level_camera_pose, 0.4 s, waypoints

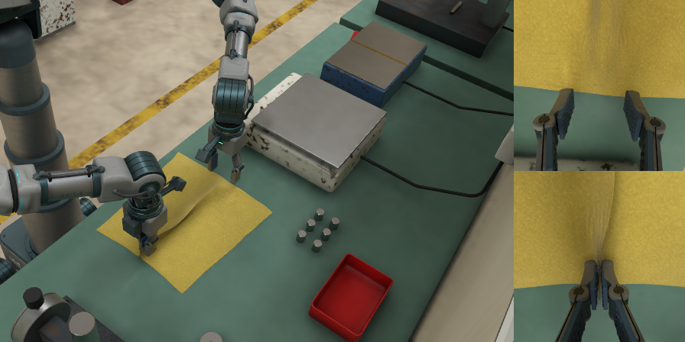R -124 921 644, 0 100 0, 83 0 -56, 3. L 24 900 855, 0 100 -1, -83 1 55, 53. Base. Camera 941, 8 72 69, 99 -11 0
R469730411500600500583500444003 L506725464500600499417501555053 B500500500

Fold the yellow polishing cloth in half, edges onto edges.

R469730411500600500583500444000 L507723465500600499417501555053
